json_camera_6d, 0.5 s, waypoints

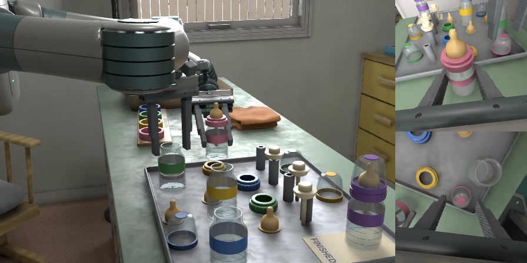R -61 35 1063, 3 95 31, -88 17 -44, 67. L 50 24 1179, 13 74 -66, -99 6 -12, 56. Base. Camera 442, -2 -95 -31
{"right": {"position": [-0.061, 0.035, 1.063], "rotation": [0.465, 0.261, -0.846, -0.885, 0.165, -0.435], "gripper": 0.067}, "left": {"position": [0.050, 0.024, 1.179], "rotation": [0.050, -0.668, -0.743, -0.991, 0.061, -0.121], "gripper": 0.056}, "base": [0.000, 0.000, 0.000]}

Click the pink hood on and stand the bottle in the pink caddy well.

{"right": {"position": [-0.061, 0.089, 1.079], "rotation": [0.466, 0.262, -0.845, -0.884, 0.166, -0.437], "gripper": 0.067}, "left": {"position": [0.050, 0.024, 1.179], "rotation": [0.049, -0.667, -0.743, -0.991, 0.062, -0.121], "gripper": 0.050}, "base": [0.000, 0.000, 0.000]}
